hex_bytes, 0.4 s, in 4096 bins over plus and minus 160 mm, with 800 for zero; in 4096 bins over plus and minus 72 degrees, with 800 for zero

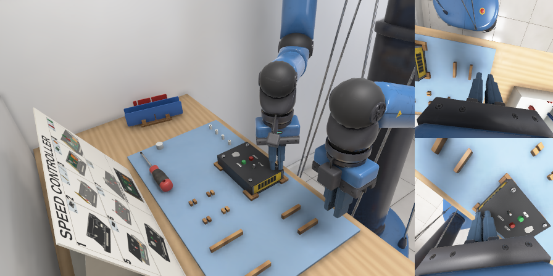R 118 507 591, 1 100 0, -100 1 8, 7. L 198 471 410, 0 100 0, 51 0 -86, 12. Camera 566, -6 57 82, 99 10 0

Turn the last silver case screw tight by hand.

80180280F800800800C32800800800800800800DF7
